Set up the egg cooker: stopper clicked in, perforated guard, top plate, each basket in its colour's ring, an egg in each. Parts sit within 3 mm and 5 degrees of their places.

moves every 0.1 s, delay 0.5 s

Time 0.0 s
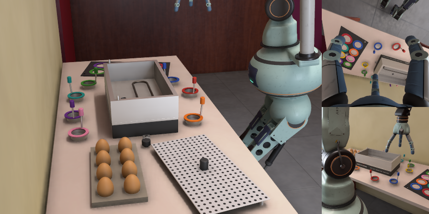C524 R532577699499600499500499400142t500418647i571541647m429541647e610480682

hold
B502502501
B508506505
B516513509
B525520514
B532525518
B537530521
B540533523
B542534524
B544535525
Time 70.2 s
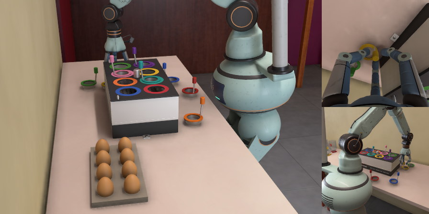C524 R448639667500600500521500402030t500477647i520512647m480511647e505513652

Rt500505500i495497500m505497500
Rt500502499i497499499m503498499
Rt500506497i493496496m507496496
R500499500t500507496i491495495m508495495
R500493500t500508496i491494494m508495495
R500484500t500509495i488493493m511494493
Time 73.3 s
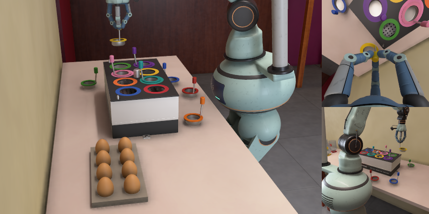C524 R456586653500600500411500453011t500487646i511507645m488507646e535489641

R509491483500519500500
R509492482500519500500
R510494482500519500500
R510496482500519500500
R510498481500519500500
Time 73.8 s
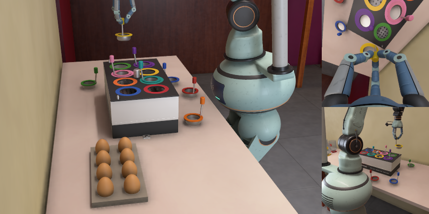C524 R460579645500600500401500487011t500487646i511507645m488507646e542486638

R510499481499519500500
R510502482499519500500
R510505483500518500500
R510507483500518500500i485489491
R509509483500519500500
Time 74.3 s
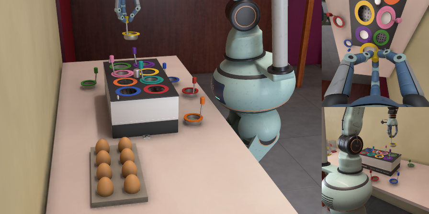C524 R465576635500600500403499523011t500487646i511507645m488507646e547484636

R508512485500519500500
R507515487500519500500
R506517489500518500500
R505518490499518500500
R505519492499519500500
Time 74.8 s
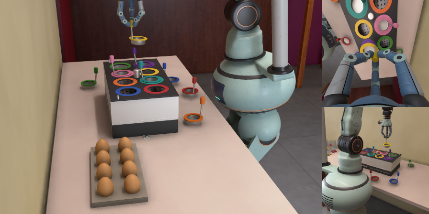C524 R471579625500600500417500556011t500487646i512506646m488507646e550483635

R504521494500518500500
R503523495500517500500
R502521497500513500500
R501518499500508500500
R500510500500504500500
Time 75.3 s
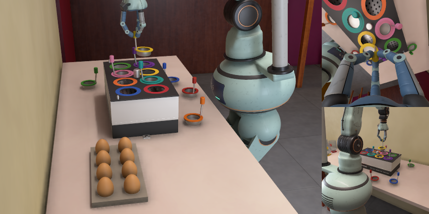C524 R474589619500600500442500581011t500487646i512506646m488507646e548484634

R500503500
hold
hold
hold
hold
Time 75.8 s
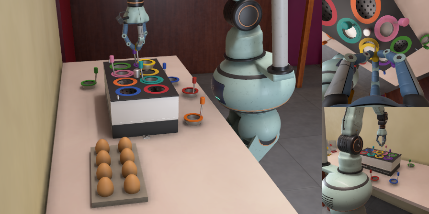C524 R475599617500600500460500592011t500487646i512506646m488507646e543485632

hold
R500502500499499496500
R499505499499498493500
R499507499t500514492i484490490m515490490
R500507500
R501511500
R501514500
R500514500
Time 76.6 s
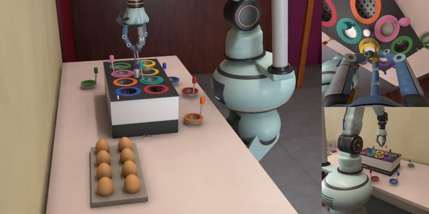C524 R475600617504600499459502591011t500487646i512506646m488507646e540487632

R500510500
hold
hold
hold
R500500500
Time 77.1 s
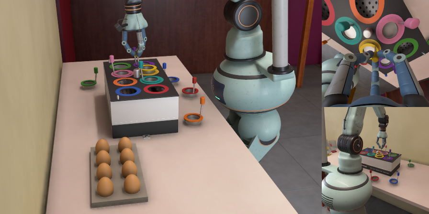C524 R475606617506600499459503591010t500487646i511507646m488507646e536488631

hold
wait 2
Rt500507497i492494496m508495496
R500499500t500501500i499500500m501500500
R500498500t500498500i502501500m498501500
R500497500t500496500i503502500m497502500
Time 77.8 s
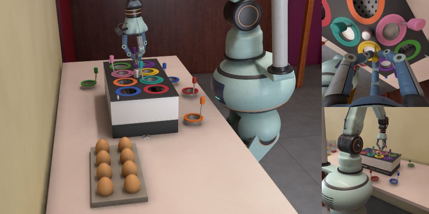C524 R475608617506600499459503591010t500487646i511507646m488507646e536489631

R500492500t500492499i506503499m494503499
R500485500t500493500i506503500m494503500
R503479498m496502500
R509477494
R522486486
R536497479501501499500
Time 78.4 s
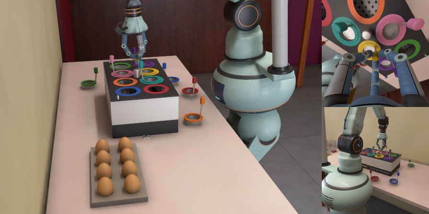C524 R475606617506600499459503591019t500482646i515509646m484509646e537488631

R544506475
R546512473501501499500
R545515474
R546518474
R545519475500501499500
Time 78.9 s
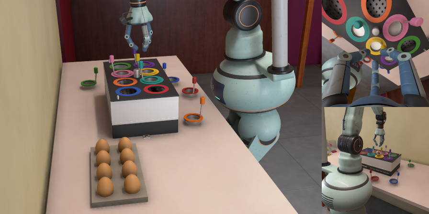C524 R484598611506600500459503591028t500478646i519511646m480511646e547484632

R545522475501501499500
R543525475
R540527477
R538531479500501499500
R533533482
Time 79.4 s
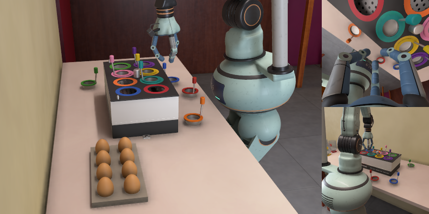C524 R509606597507600501460501592029t500478646i519511646m480511646e555482631

R523529489
R512522495
R504512499
hold
hold
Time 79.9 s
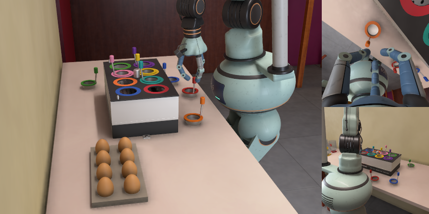C524 R530622585507600503461500592029t500478646i519511646m480511646e550485620

R500500500
hold
hold
hold
R501508499
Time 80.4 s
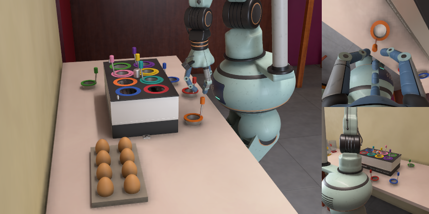C524 R533628583508600503462500592029t500478646i519511646m480511646e547487614

R502516499
R502519499
R502519500
R501516500
R501511501
R501506501
hold
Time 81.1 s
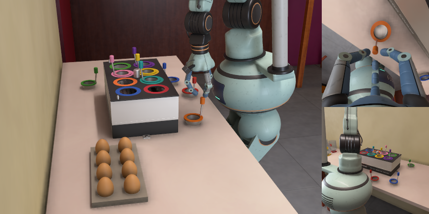C524 R534634583508600503461500592029t500478646i519511646m480511646e543490609

R500500500
hold
Rt500505500i496498500m504498500
Rt500502500i499500500m501500500
Rt500505498i493496497m507496497
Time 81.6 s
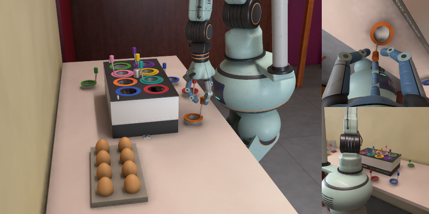C524 R534639583508600503462500592029t500478646i519511646m480511646e540494605

Rt500504500i497498500m503498500
Rm502499501
Ri499499502m501500502
Rt500504501i497499501m503498501
Ri496498500m504498500
Rt500504498i495497497m505497497
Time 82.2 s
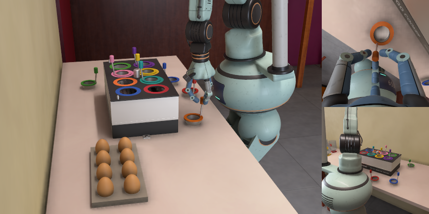C524 R534639583508600503462500592018t500483645i514508645m485508645e540494605

Rt500507496i490494494m510494494
R500499500t500508495i489493493m511494493
R500493500i489493494m511494494
R500485500t500510495i487493493m512493493
R499473500500496500500i486493492m512493493
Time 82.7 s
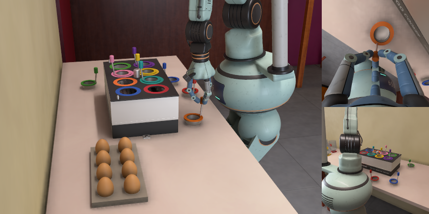C524 R534639583508600503462500592013t500486647i513508647m487508647e540493605

R498464500501490500500i486492492m513492493
R497465500501486500500t500512494i484491491m515492492
R495469500500483500500t500513493i483490489m516491490
R493474500500482499500
R493476500500481499500
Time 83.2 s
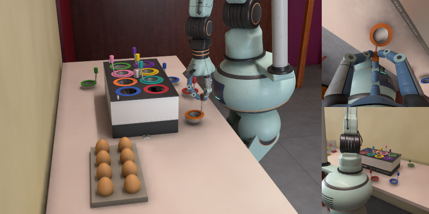C524 R534632583508600503459500591011t500487646i512507646m488507645e544489611

R492477500500481500500
R491478501500482500500
R489478500500482500500
R487478500501481500500
R487480501501482500500
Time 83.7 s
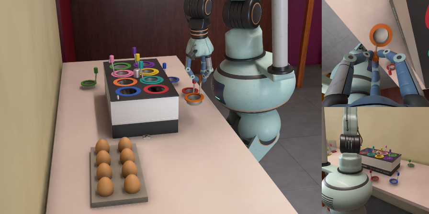C524 R531615583507600505433501574011t500487646i512506646m488507645e554483624

R486480501500482500500
R485480501500481500500
R484481501500481500500
R484482501500482500500
R483483501500482500500
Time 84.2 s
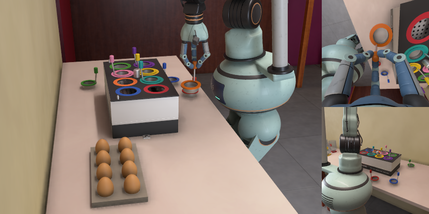C524 R525603584504600508411500546011t500487646i512506646m488507645e559481631

R482483501500481500500
R481484501500481500500
R481485501500482500500
R480486501500482501500
R479486502501481501500
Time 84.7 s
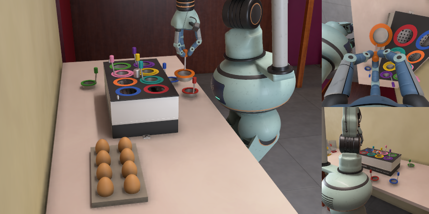C524 R516593585502600508401501512010t500487646i512506646m488507645e562481634

R479487502501481500500
R479489501500482500500
R477489501500481500500
R477489502500481500500t500514492m515491491
R478491502500482500500
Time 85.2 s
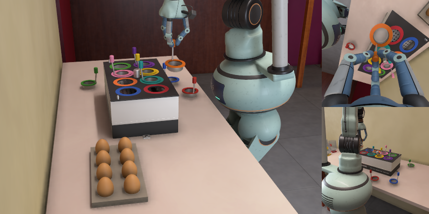C524 R506585586498600508403500476010t500487646i512506646m488507645e561481634

R477492502500482500500
R477493501500482500500
R476493502500481500500
R476494502500481500500
R476496502500481500500
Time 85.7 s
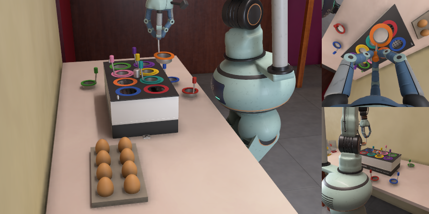C524 R493579587495600507417500444010t500487646i512507646m488507645e558481632

R475497502500481501500
R475498502500482501500
R475499502500482500500
R476502502500481500500
R476504502500481500500
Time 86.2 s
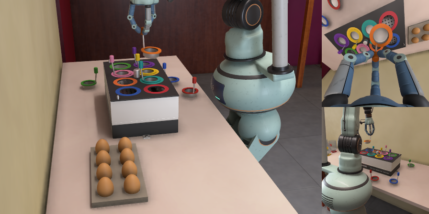C524 R480575588494600505442500418010t500487646i512507646m488507645e552483629

R476506502500481500500
R477510501500481500500
R479515501500481501500
R482522502500482501500
R488534501500487500500
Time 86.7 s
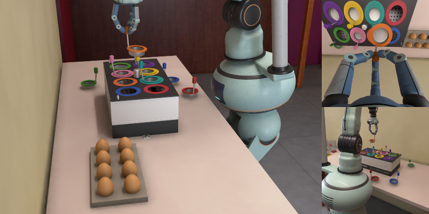C524 R467576589492600502474500403010t500487646i512507646m488507645e544486626

R494543501500492500500
R498537500
R500524500500499500500
R501513500
hold
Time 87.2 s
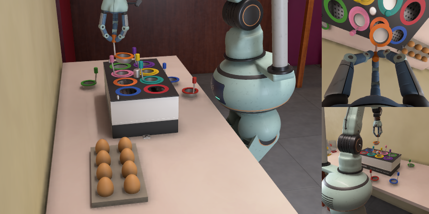C524 R456587590492600500507500400010t500487646i512507646m488507645e534491623

hold
hold
Ri482491489m514491492
hold
hold
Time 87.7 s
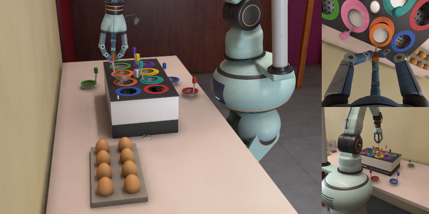C524 R455599590492600500510500400010t500487646i512507646m488507645e529494621

R499502500500500495500
R499504500500500491500
R499506500
R500507501501500498500
R501509500
R500511500
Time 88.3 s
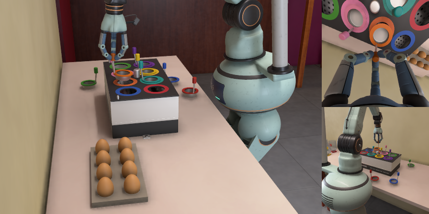C524 R456599590492600499510500400010t500488645i512507646m488507646e528494621

R500511500
R500509500
R500507500
R501505501i483489488m515491491
hold
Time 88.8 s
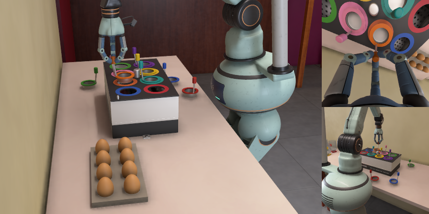C524 R456604590500600500510500400010t500488645i511507646m488507646e524497620

hold
hold
hold
hold
Rt500507497i491495495m508495496
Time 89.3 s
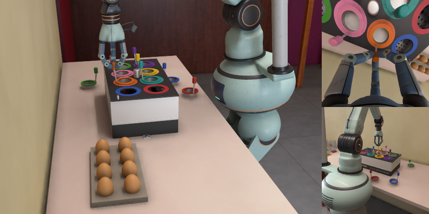C524 R456608590500600500510500400010t500488645i512507646m488507646e523498619

R500499500t500501500i499500500m501500500
Rt500498500i502501500m498501500
R500497500t500496500i503502500m497502500
R500492500t500493500i506503500m494503500
R499486500t500493500i506503500m494503500
R499477503m496502500
R497471508500498500500
R491477522500494500500
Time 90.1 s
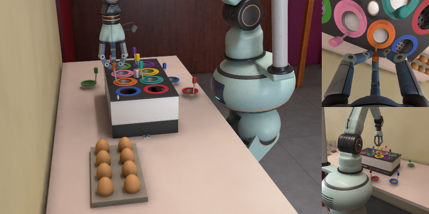C524 R456607590500600500510500400015t500485646i513508646m486508646e523498619

R485488536500490499500
R482497545500487499500t500499501m500500501
R481504548500486500500
R482509549500486500500
R482512548500486500500
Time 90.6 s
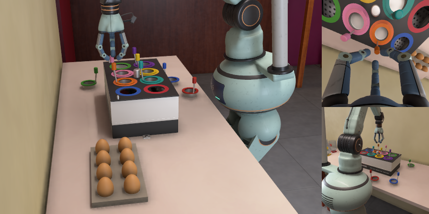C524 R454596593499600500513500401028t500478646i519511646m481511646e527495623

R481513547500485500500
R481515547501485500500
R482517547501486501500
R483519545500486501500
R483520544500486500500
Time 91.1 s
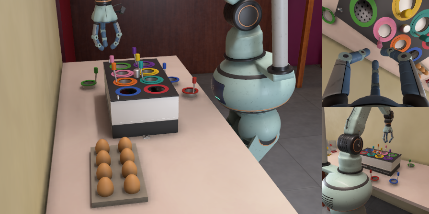C524 R445597618500600499536499407029t500477647i520511646m480511647e521497631

R483522545501485500500
R483524543501485500500
R484526541500486501500
R485531538500487501500
R487532533500488501500
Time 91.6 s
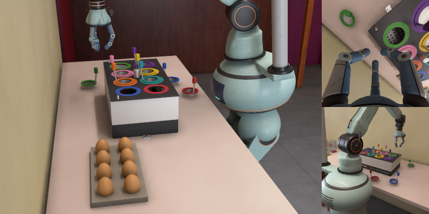C524 R435606644500600499561499420029t500477647i520511646m481511647e511505641

R491528522500492500500
R496520510501496500500
R499510503
hold
R500500500500500501500
